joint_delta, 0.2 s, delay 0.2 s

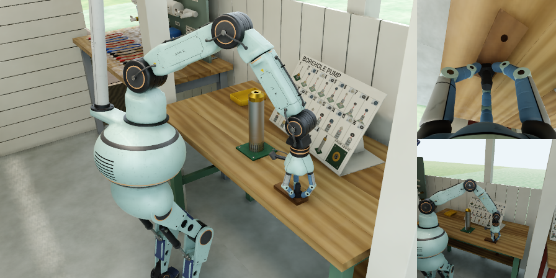R joints 75 54 87 14 37 -67, 112 -553 30, 1 0 -100, 95 -32 1, 24, tips 0 -19 147, 17 10 147, -17 10 146. Torso joints 274. Base. Camera -880 -1169 880, 61 62 -49, 69 -72 -6

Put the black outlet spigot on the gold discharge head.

R502471511495518475484t500510496i488493494m510494495
